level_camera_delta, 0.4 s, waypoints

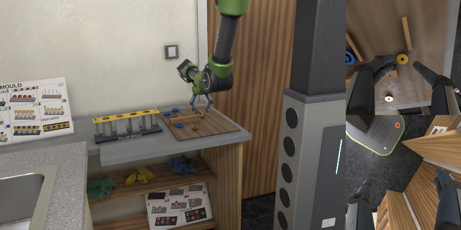R 559 480 1107, -20 95 23, -74 -30 61, 126, tips 0 -75 146, 12 74 147, -12 74 147. L 124 469 1396, 0 100 0, 100 0 -5, 40, tips 0 29 146, 12 -28 147, -12 -28 147. Base. Camera 1384, -2 33 94, 100 6 0

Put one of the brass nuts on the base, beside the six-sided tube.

R500500500t500500500i500500500m500500500 L497528499500500500485t500493499i500505499m500505499 B500500500
